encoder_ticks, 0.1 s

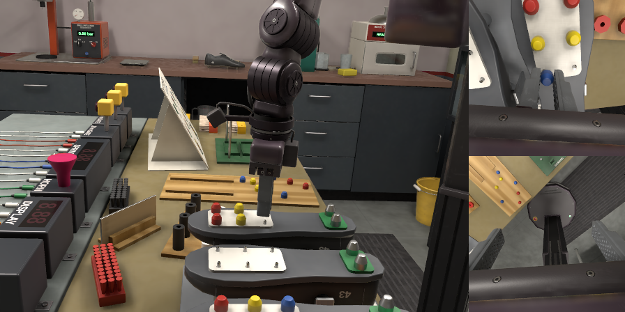R joints 148 12 -101 98 -84 55 174, 376 23 589, 0 0 -100, 0 -100 0, 110. L joints -10 118 -80 96 3 21 121, 114 664 170, 1 0 -100, 43 -90 0, 15. Torso joints 938. Base. Camera -238 1269 487, 54 -78 -32, -81 -58 5
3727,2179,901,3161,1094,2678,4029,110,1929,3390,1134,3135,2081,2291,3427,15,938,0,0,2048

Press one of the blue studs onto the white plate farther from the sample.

3727,2180,900,3162,1094,2678,4029,110,1927,3375,1130,3118,2084,2291,3424,0,938,0,0,2048
